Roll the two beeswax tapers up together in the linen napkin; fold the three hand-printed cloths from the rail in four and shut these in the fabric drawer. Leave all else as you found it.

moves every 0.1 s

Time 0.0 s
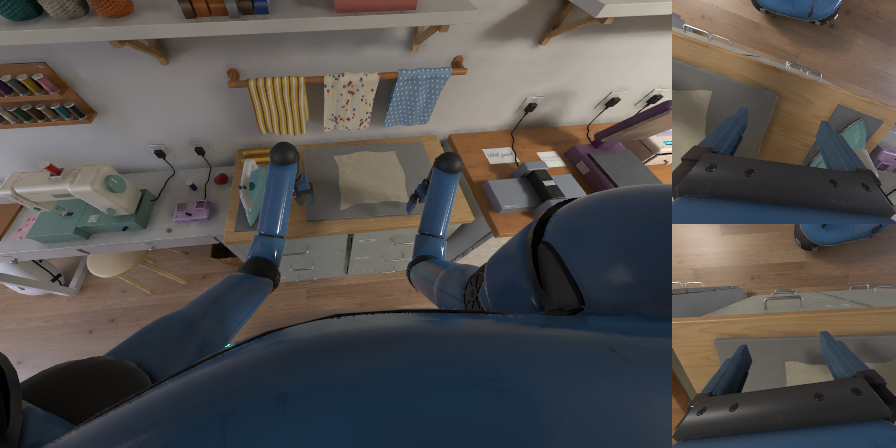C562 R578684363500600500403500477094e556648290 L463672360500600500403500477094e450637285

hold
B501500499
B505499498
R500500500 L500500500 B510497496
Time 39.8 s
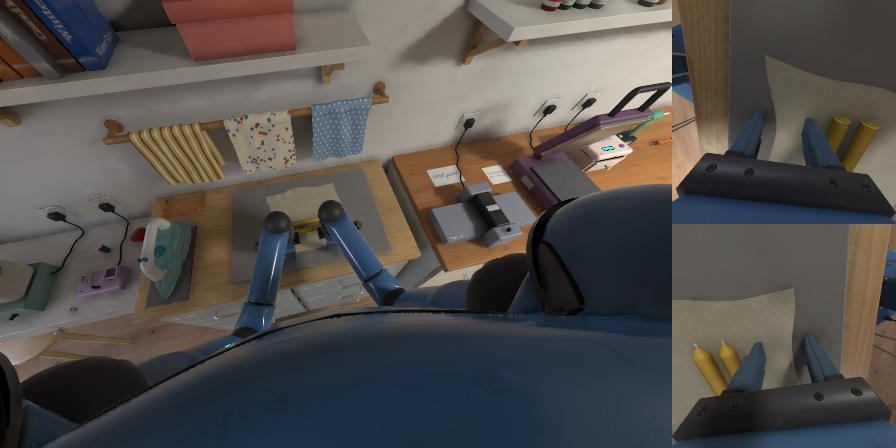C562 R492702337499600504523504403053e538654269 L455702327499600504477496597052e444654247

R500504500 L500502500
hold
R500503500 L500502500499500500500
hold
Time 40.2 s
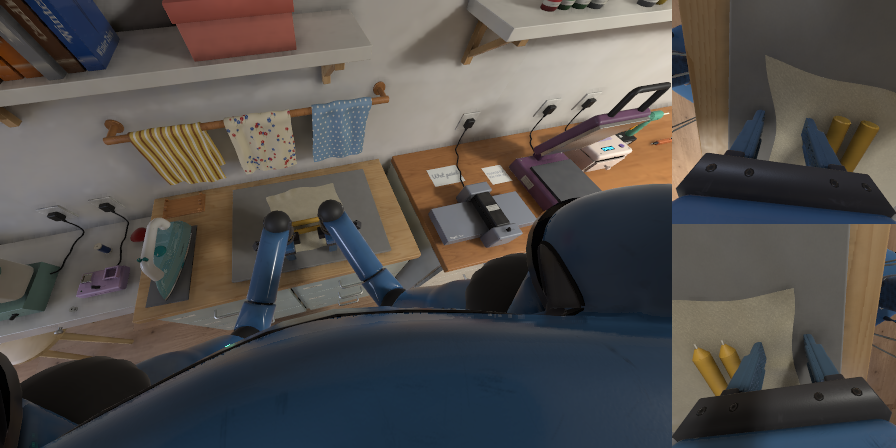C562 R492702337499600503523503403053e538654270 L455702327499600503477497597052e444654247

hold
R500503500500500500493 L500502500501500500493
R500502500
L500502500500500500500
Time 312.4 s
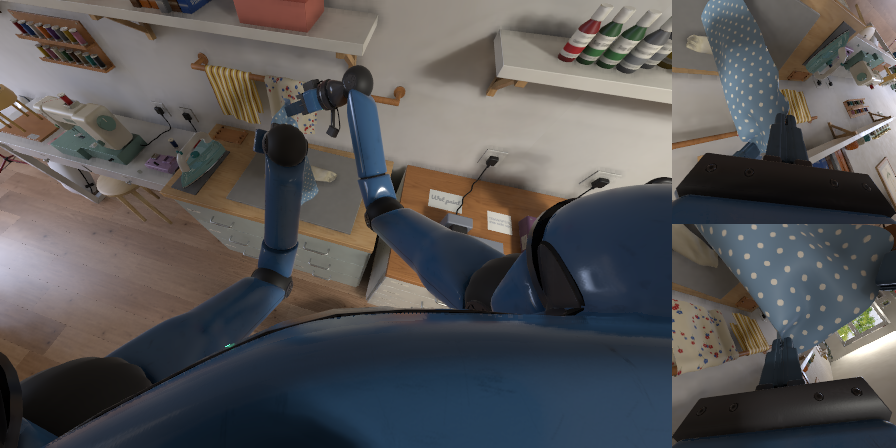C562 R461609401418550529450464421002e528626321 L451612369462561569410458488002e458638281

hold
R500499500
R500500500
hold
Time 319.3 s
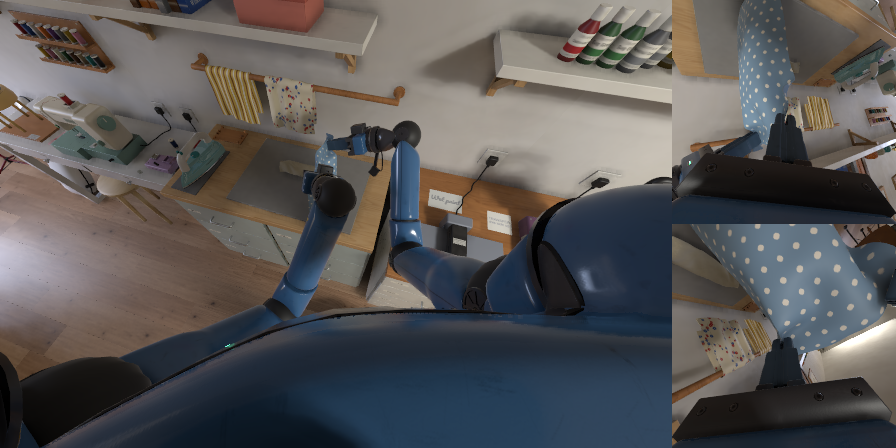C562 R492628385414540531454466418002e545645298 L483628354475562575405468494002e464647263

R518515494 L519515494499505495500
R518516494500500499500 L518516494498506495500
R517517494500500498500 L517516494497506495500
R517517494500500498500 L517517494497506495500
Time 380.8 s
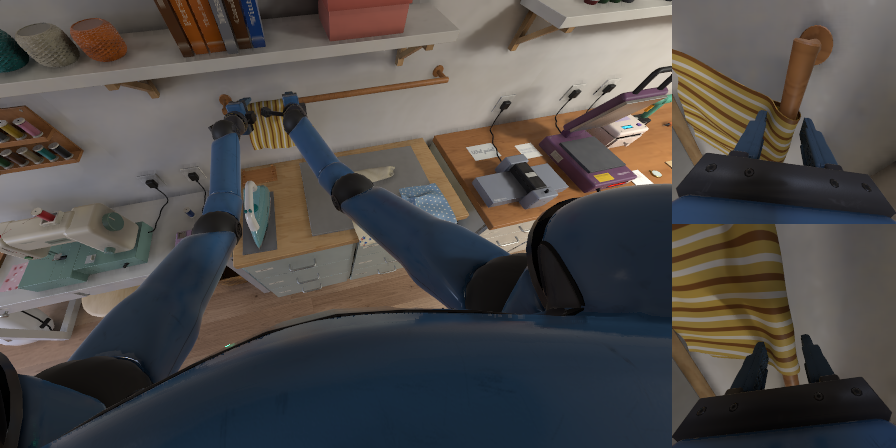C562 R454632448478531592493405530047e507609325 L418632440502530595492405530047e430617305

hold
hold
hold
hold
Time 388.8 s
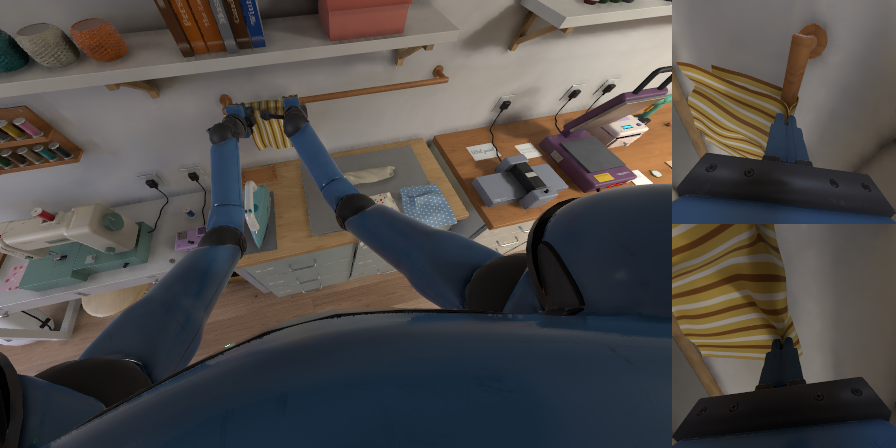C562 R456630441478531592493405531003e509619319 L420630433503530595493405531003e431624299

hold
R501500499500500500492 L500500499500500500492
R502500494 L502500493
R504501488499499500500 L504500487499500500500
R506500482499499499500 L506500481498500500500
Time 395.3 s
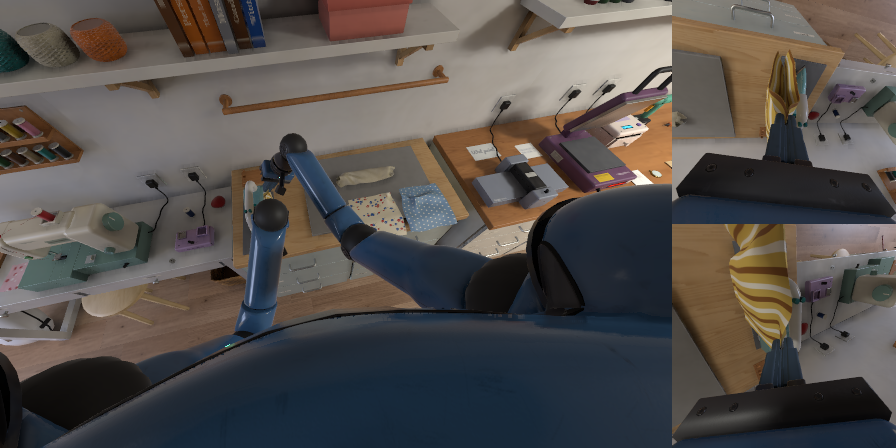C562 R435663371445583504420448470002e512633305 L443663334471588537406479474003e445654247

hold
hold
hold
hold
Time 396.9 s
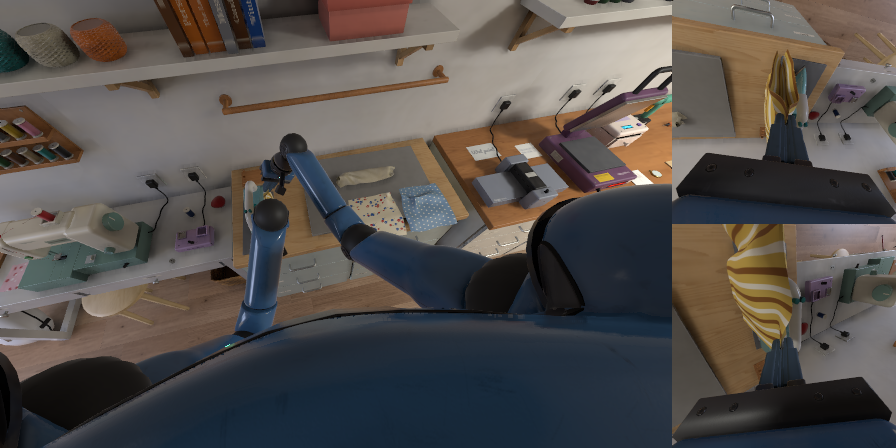C562 R435663371445583504420448471002e512633305 L443663334471588536406479474003e445654247

hold
hold
hold
hold
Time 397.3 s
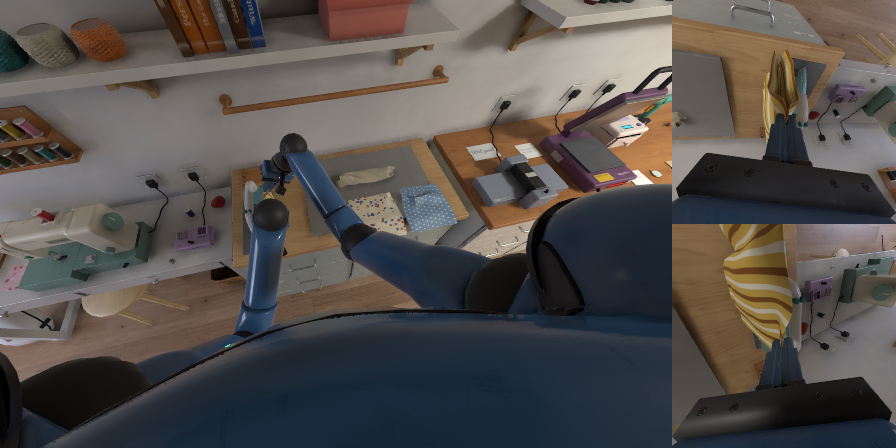C562 R435663371445583504420448471002e512633305 L443663334471588536406479474003e445654247

hold
hold
hold
hold
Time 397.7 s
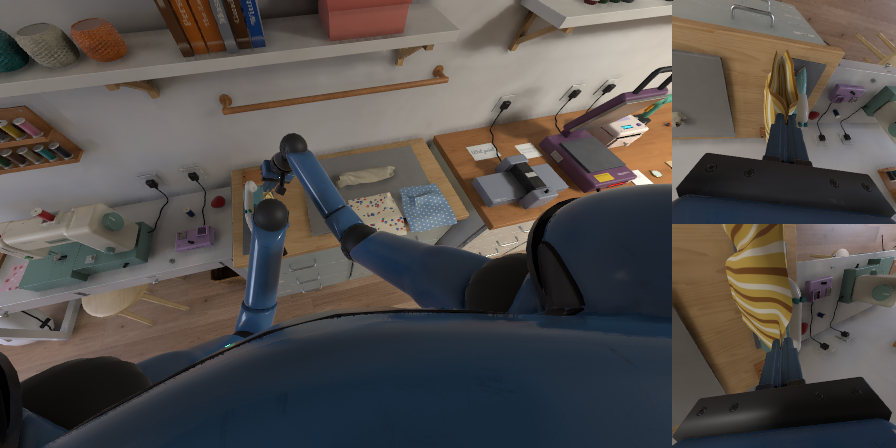C562 R435663371445583504420448471002e512633305 L443663334471588536406479474003e445654247

hold
hold
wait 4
R500501500 L500501499
R502505500 L502506499500500499500
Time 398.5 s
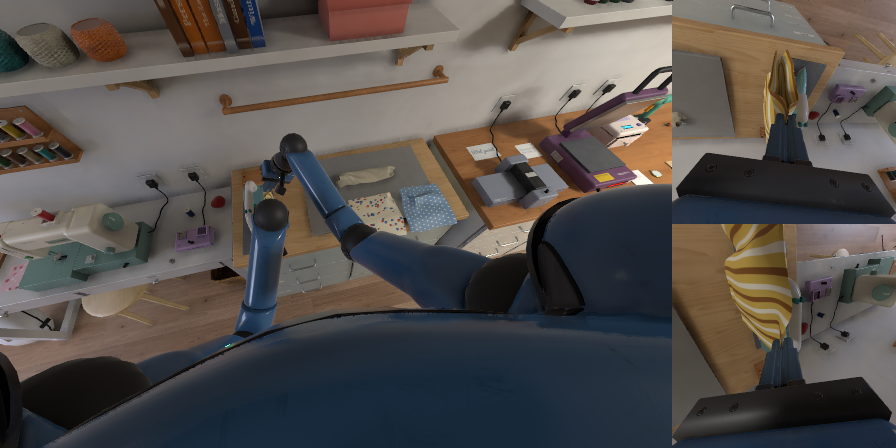C562 R435663371445583504420448471002e512633305 L443663334471588536406479474003e445654247

R504510499 L504511499500500497500
R507514499500500501500 L507514499500500497500
R510515500 L510514500501501497500
R515512501500499502500 L515512501501501496500
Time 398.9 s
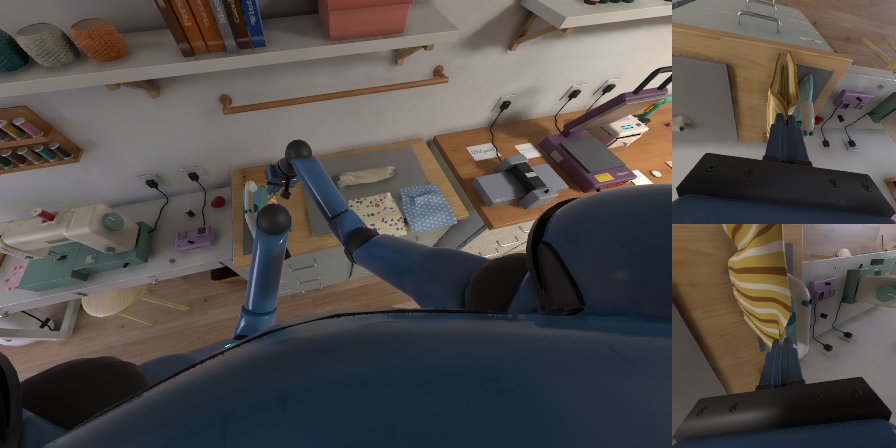C562 R438669371444583504420447471002e515635304 L447669334474589537405483475003e445654244

R519508503500499502500 L519508502502500496500
R523507504500500502500 L523506504502501497500
R524505504501500503500 L525505505502501497500
R524506504501499503500 L524506505502501497500
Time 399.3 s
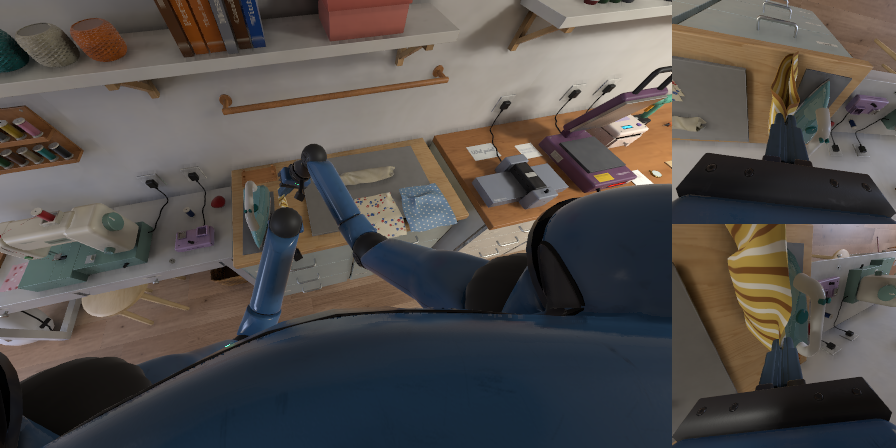C562 R448672372441580503423444470002e521639302 L456672335479589539404489475003e446654244

R523507505501499502500 L522507504502501497500
R522508505501499502500 L522507504502501497500
R521509504 L522508505502501497500
R521510504500500501500 L521510505502500497500
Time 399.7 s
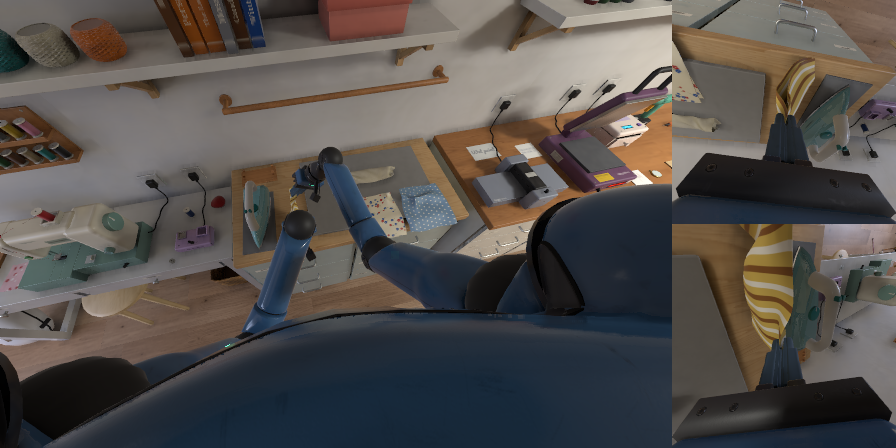C562 R456675374438579504425442468002e527641300 L465675337483589542403492476003e447654245

R521510505500500502500 L521510504501500497500
R521511505 L521511504501501496500
R521512504 L521512504501501496500
R520513504 L520512504501501496500
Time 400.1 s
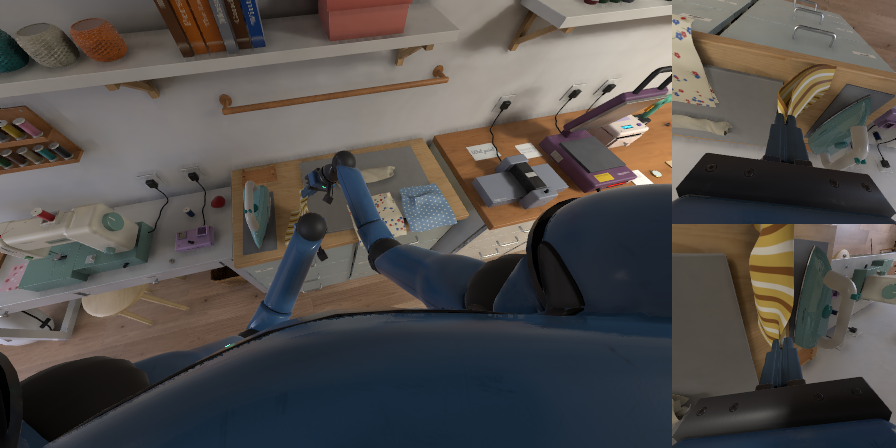C562 R467681376437577503426441468002e531643299 L475681340488589544403498476003e449654246

R519513504500500501500 L520513504501501496500
R519514504 L519514504501501496500
R519515504 L519514504501501497500
R519515504 L519515504501501497500
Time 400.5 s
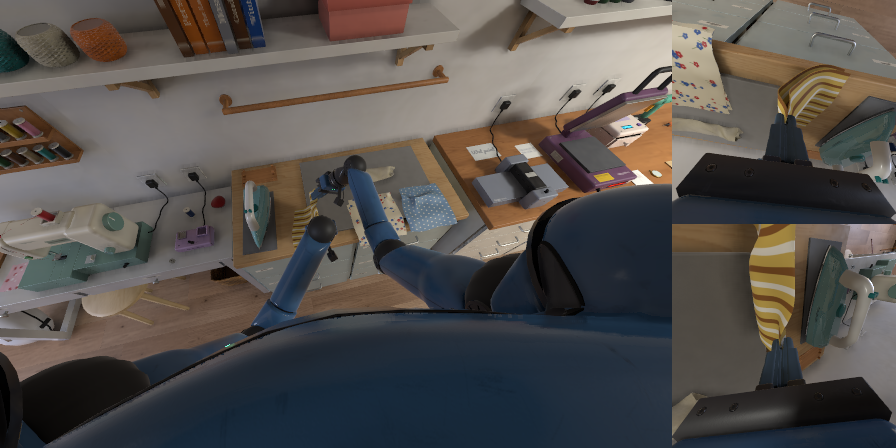C562 R476687378436577503426440468002e535643299 L484687342493589545403503477003e450653247

R519515504 L518516503500501496500
R517516503499500499500 L517516503500501496500
R517517504 L517517503500501496500
R517517504 L517518503
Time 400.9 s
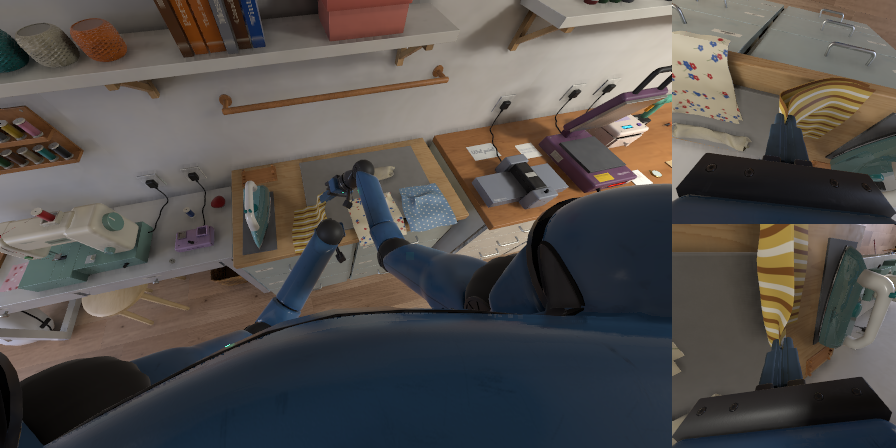C562 R484695380436577502426440469002e537643301 L492695343498589545403508479003e452653249

R516517504499500500500 L516518503500501498500
R515517503 L516518503
R515517503 L515519503499500499500
R515518502 L514519503
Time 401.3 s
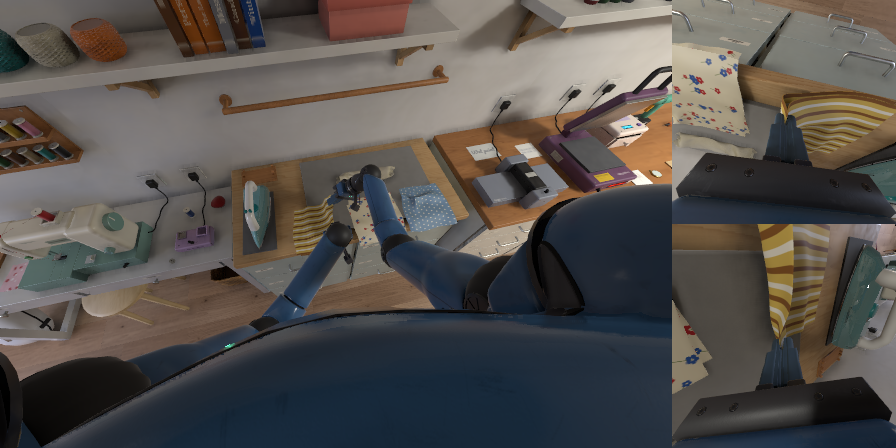C562 R490701381436577502426440470002e540642303 L498702345500590544403510479003e455652252

R514518502499500499500 L514519502
R512516503 L512517502
R510513503 L510515502
R507511501 L507511501499500499500
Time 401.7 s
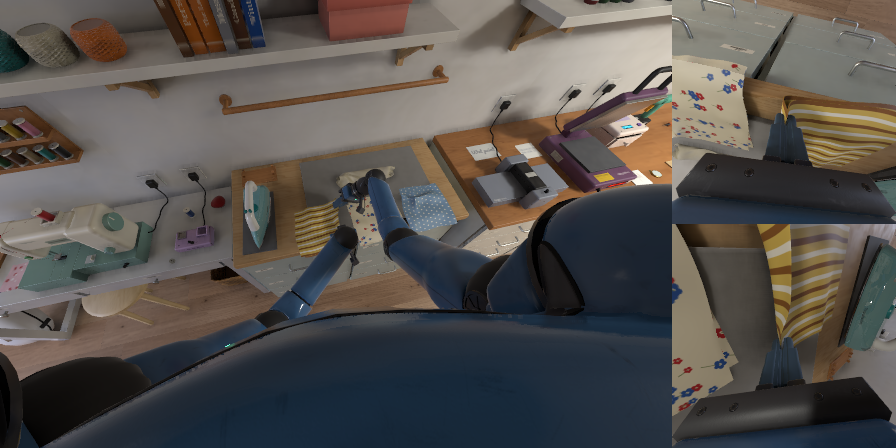C562 R496709383437577501426440470002e541640307 L504711346500590544403510479003e459650256

R505507500500500500500 L504508500
R503503500 L502504500
hold
hold
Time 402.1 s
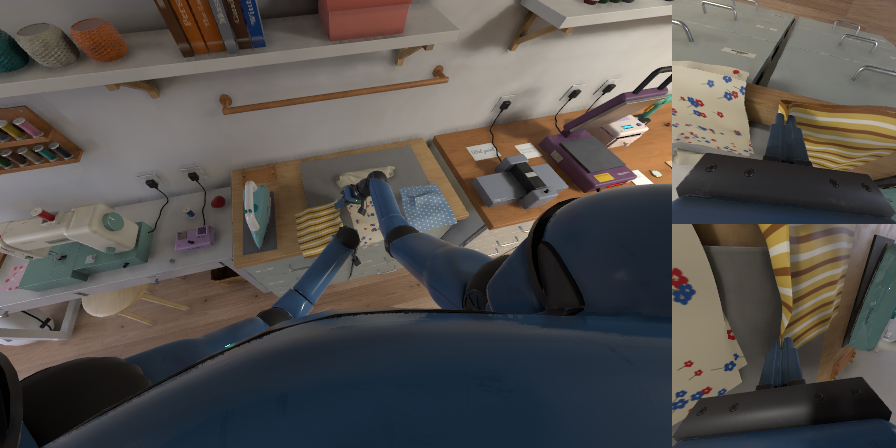C562 R497712383437577501426440470003e542639308 L506714346500590543403510479003e459650257

hold
R500500500500500500515 L500500500500500500515
hold
hold
hold
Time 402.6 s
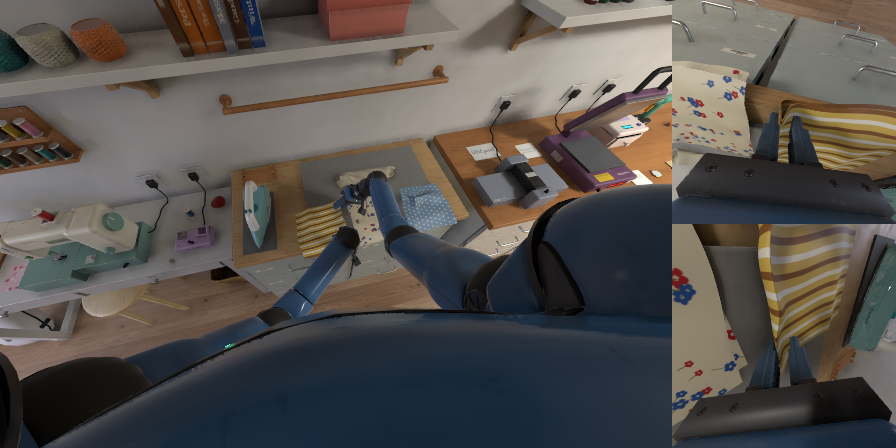C562 R498712383437577501426440470018e542639308 L506714346500590543403510479018e459650257

hold
L500499500
L501499500
R503498500 L504498501
R507497502 L508496502501501500500
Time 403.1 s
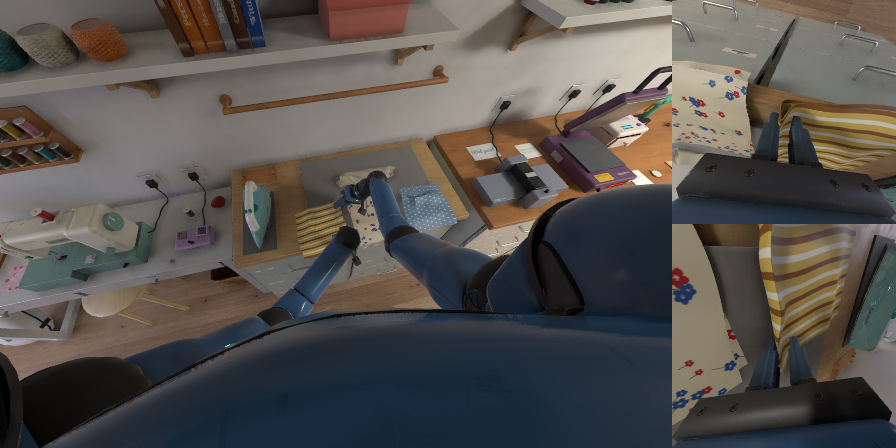C562 R498712383437577501426440470018e542639308 L507713346500590543403510479018e460649257

R511495503 L511494502
R513493503 L513492502
R512491502 L513490503
R511489502 L511488503
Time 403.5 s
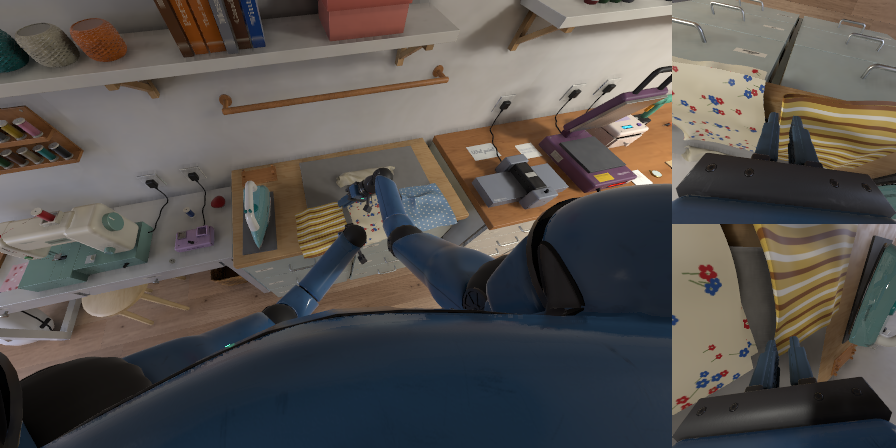C562 R503709384437577501426440470018e544639308 L512710348501590544403511480018e463648259

R509487502 L508486501
R506486502500501499500 L505483500500501500500
R504485502500502499500 L503483500500502501500
R503485501500502499500 L502485500500502501500
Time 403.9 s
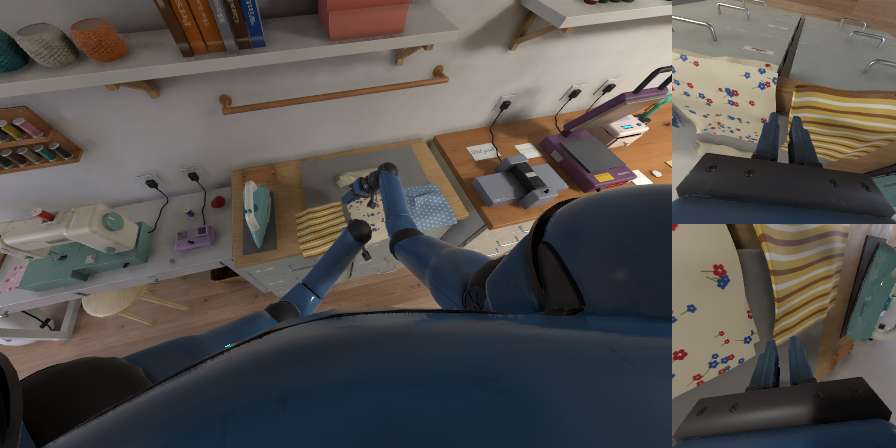C562 R506703385437578502425440472018e545640306 L515703348501590544402510481018e464647260

R503489500500502499500 L501488500
R502493500500502499500 L500492499500501500500
R500496500 L500496499
hold
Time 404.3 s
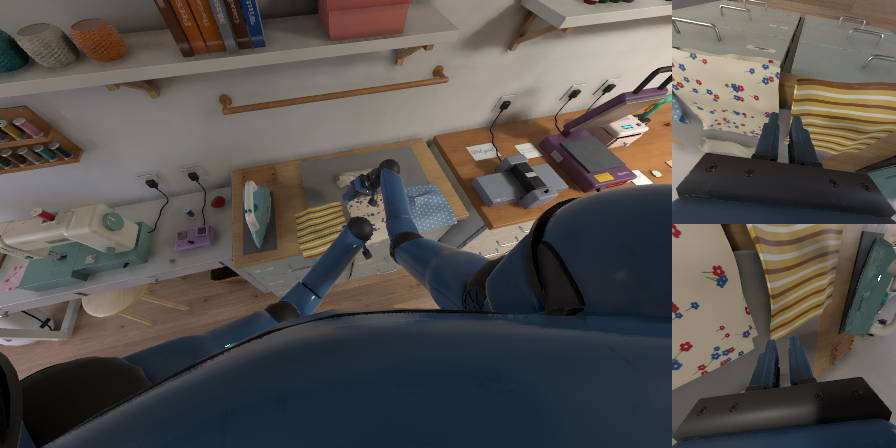C562 R507699386439579504423442474018e545641304 L515699348501590544402510483018e464648260

hold
hold
B497500500
B487500500
L500499499 B473500500
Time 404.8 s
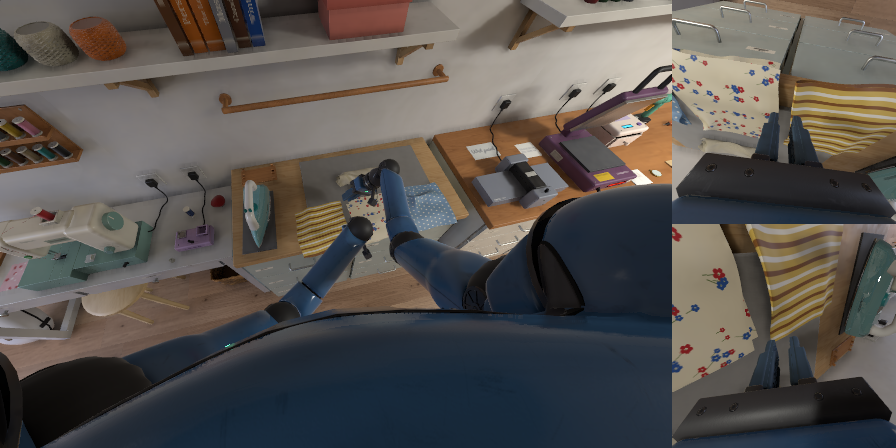C562 R507700385439579503423442474018e546641302 L515700347501590543402510483018e465647258

L500497496500500500500 B461500500
B451500499
B444501499
B441501500
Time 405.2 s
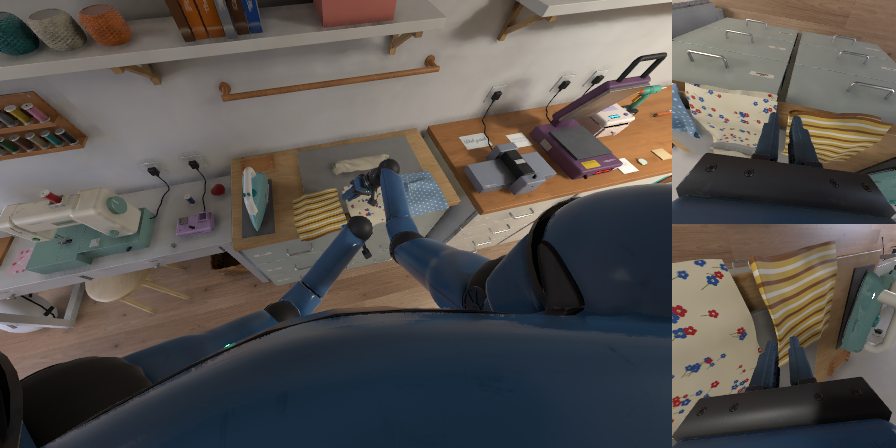C562 R507699386439579503423441474018e545641304 L515699348501590543402510483018e464647260

R500499500 L500500500 B442500500
B447500499
B454500499
B464500500
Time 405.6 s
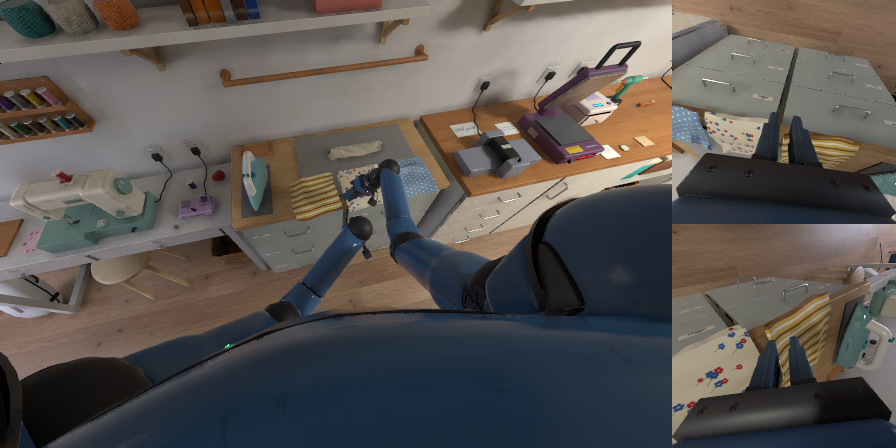C561 R507699386439579504423442473018e545641305 L515699348501590544402510483018e464648261

B477500500
B490500500
hold
hold
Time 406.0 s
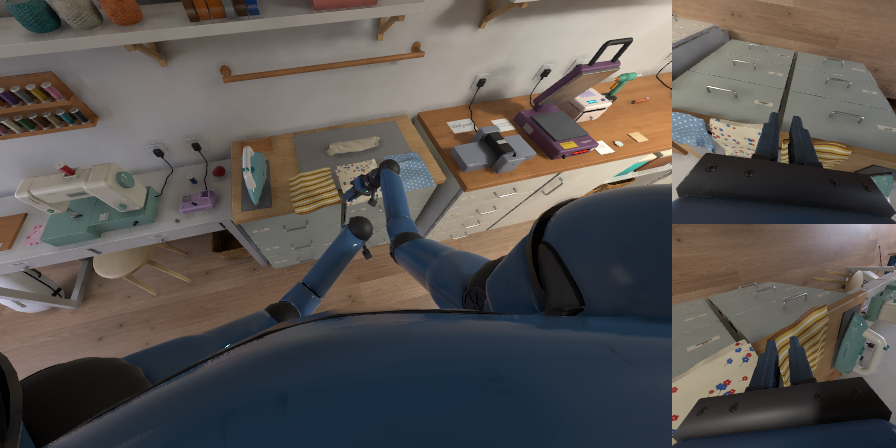C561 R507698386439579504423442473018e545641306 L515699349501590544402510483018e464648261

hold
hold
hold
hold
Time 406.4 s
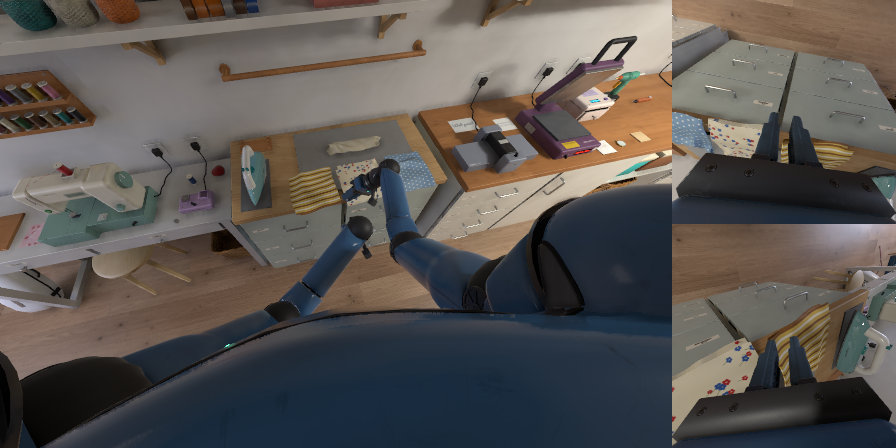C562 R507699386439579503423442474018e545641304 L515699348501590543402510483018e464647260

hold
hold
hold
R500501498502503498540 L495499501500503502532
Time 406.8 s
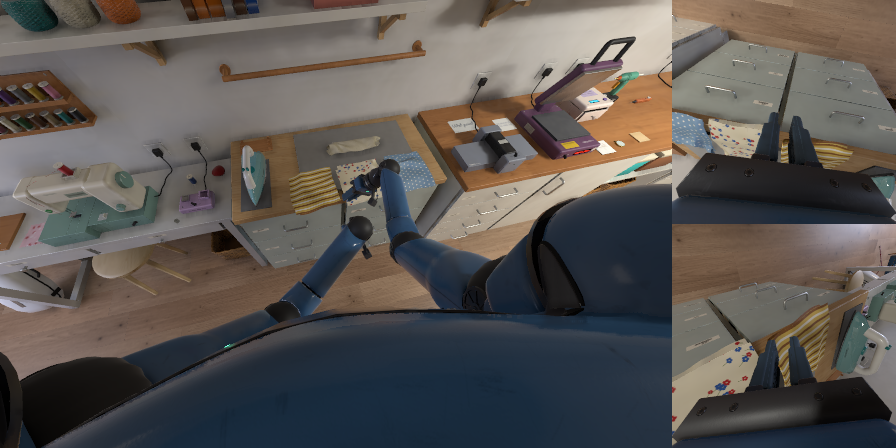C562 R507699386439579504423442474018e545641304 L515699348501590543402510483018e464647260

R499501494504505495540 L489498499500506504500
R498501490506507493540 L484497498500508506500
R498501490508509492540 L480497499500510508500
R499502490509511491540 L478498501500511509500
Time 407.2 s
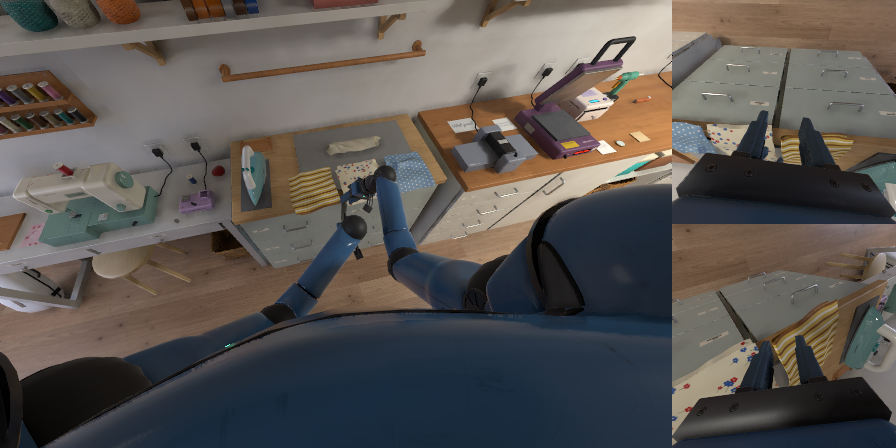C562 R507700383448584517415452478039e544647293 L508699348498590543400501495049e461649259

R499503492510511490540 L478498502500512509500
R499503493510507490536 L478499502500512509500
R498503495510502490500 L478500501500511509500
R498502495510495490500 L479500501500510508500
